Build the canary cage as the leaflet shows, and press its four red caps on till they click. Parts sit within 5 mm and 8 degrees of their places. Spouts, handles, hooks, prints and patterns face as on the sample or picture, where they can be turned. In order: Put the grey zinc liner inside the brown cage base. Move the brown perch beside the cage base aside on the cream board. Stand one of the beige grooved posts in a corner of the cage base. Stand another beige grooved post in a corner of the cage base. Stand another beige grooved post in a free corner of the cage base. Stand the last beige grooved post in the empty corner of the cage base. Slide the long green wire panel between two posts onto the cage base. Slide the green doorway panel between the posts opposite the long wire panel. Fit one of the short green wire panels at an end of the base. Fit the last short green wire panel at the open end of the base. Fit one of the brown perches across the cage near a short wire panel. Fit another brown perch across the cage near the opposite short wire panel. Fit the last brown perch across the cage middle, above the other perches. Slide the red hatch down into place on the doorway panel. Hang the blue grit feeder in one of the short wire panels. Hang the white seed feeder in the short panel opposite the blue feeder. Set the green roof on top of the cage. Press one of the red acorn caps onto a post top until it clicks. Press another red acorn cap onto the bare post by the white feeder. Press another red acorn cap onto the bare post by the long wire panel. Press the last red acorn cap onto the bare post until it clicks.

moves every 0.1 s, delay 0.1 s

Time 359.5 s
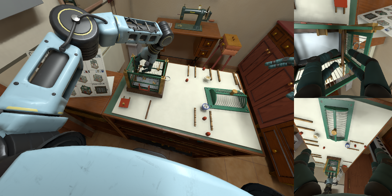C557 R637576320456589511495509401112t519421623i519579623m481579623r481421623e622539248 L493598368453587514415451520022t519519631i519481631m481481631r481520632e458532317 E514557

L484471500e489484497
L468456502e474474495
L452449503e461470492
L438447504e451471490
L430449505499501499500e446475487
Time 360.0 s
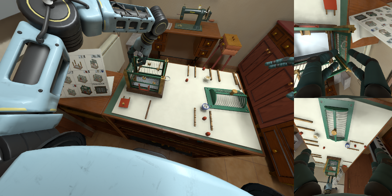C557 R637576320456589511495509401112t519421623i519579623m481579623r481421623e622539248 L483585369454587515415451520023t519519631i519481631m481481631r481520632e450525315 E514557

L425452505497502496500e440481484
L422454505495504492500e437488481
L420456506492506486500e437495479
L418458506491507482500e440502478
L417461506490509478500e448507480
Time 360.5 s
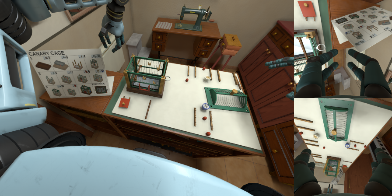C557 R637576320456589511495509401112t519421623i519579623m481579623r481421623e622539248 L455567372464592512411462527023t519519631i519481631m481481631r481520632e426517309 E514557

L419464506489510476500e460511484
L427469505490511476500e474510490
L440476504492510479500e488508497
L461484502495507486500
hold
